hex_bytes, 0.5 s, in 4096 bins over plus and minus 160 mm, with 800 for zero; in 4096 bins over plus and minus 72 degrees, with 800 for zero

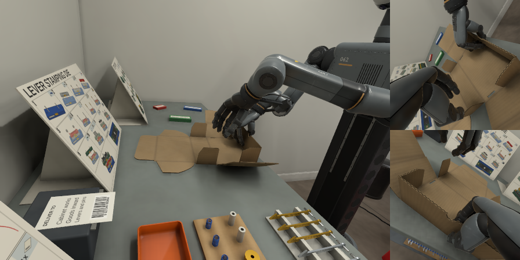R 239 342 753, 11 99 -8, -98 9 -20, 0, tips 17 34 123, 24 48 123, 6 47 122, -12 46 120. L 127 241 603, -36 92 -17, 17 -11 -98, 28, tips 17 -26 123, 26 -70 124, 6 -72 124, -15 -71 121. Base. Camera 369, 4 38 92, 99 -11 0

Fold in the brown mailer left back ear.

800800800800800800FFF800800800800800800800800800800800800810776B5B81F7C4854ACE800800800800800800800800800800800800800800800
